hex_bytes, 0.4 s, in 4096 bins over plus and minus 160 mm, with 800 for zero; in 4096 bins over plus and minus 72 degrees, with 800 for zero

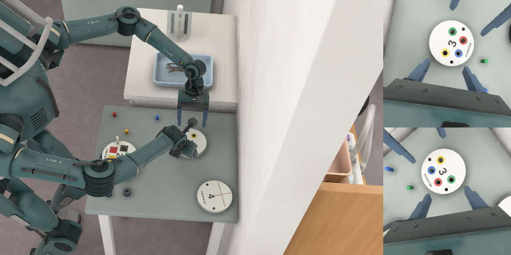R 69 1477 998, 19 90 38, 90 -1 -43, 80. L 100 1478 1121, 0 91 -42, -100 1 1, 80. Base. Camera 2347, 5 80 60, 100 -7 0

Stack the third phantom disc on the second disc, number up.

7D77F986D8008008004507EC81B868800800800462800800800
